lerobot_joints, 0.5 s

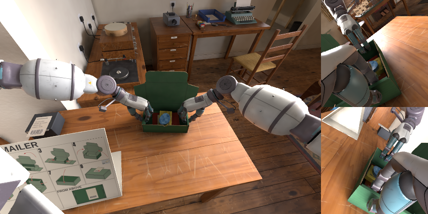R joints 92 22 -88 82 116 -61 -73, 639 129 841, -8 15 -98, -46 87 17, 7, tips 22 41 153, 30 68 155, 6 68 155. L joints 101 82 -109 115 -61 26 121, 538 328 841, 8 -15 -98, -47 87 -17, 5, tips 22 -44 153, 30 -69 154, 6 -70 155. Torso joints 477. Base. Head 29 48. Camera 186 38 1437, 58 32 -75, 48 -88 0
{"right_j1.pos": 91.8, "right_j2.pos": 22.1, "right_j3.pos": -87.6, "right_j4.pos": 81.6, "right_j5.pos": 116.0, "right_j6.pos": -60.7, "right_j7.pos": -72.7, "right_grip.pos": 6, "right_thumb_x.pos": 21.7, "right_thumb_y.pos": 41.0, "right_thumb_z.pos": 152.9, "right_index_x.pos": 29.9, "right_index_y.pos": 68.0, "right_index_z.pos": 154.7, "right_middle_x.pos": 6.0, "right_middle_y.pos": 67.9, "right_middle_z.pos": 154.8, "left_j1.pos": 100.9, "left_j2.pos": 82.2, "left_j3.pos": -108.8, "left_j4.pos": 115.3, "left_j5.pos": -61.3, "left_j6.pos": 25.6, "left_j7.pos": 121.0, "left_grip.pos": 4, "left_thumb_x.pos": 21.5, "left_thumb_y.pos": -44.3, "left_thumb_z.pos": 153.2, "left_index_x.pos": 30.3, "left_index_y.pos": -69.2, "left_index_z.pos": 154.3, "left_middle_x.pos": 6.0, "left_middle_y.pos": -69.7, "left_middle_z.pos": 155.3, "t1.pos": 477.1, "forward.pos": 0.0, "left.pos": 0.0, "turn_left.pos": 0.0, "pan.pos": 28.6, "tilt.pos": 48.5}

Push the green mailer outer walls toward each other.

{"right_j1.pos": 92.2, "right_j2.pos": 24.5, "right_j3.pos": -89.0, "right_j4.pos": 85.4, "right_j5.pos": 114.9, "right_j6.pos": -55.9, "right_j7.pos": -68.1, "right_grip.pos": 0, "right_thumb_x.pos": 22.7, "right_thumb_y.pos": 54.4, "right_thumb_z.pos": 149.0, "right_index_x.pos": 29.1, "right_index_y.pos": 58.6, "right_index_z.pos": 151.1, "right_middle_x.pos": 6.0, "right_middle_y.pos": 61.8, "right_middle_z.pos": 152.1, "left_j1.pos": 100.2, "left_j2.pos": 80.2, "left_j3.pos": -107.2, "left_j4.pos": 112.2, "left_j5.pos": -56.0, "left_j6.pos": 29.9, "left_j7.pos": 113.6, "left_grip.pos": 0, "left_thumb_x.pos": 22.8, "left_thumb_y.pos": -58.5, "left_thumb_z.pos": 148.7, "left_index_x.pos": 29.8, "left_index_y.pos": -60.4, "left_index_z.pos": 150.6, "left_middle_x.pos": 6.5, "left_middle_y.pos": -63.0, "left_middle_z.pos": 152.5, "t1.pos": 477.5, "forward.pos": 0.0, "left.pos": -0.2, "turn_left.pos": 0.0, "pan.pos": 28.4, "tilt.pos": 48.4}
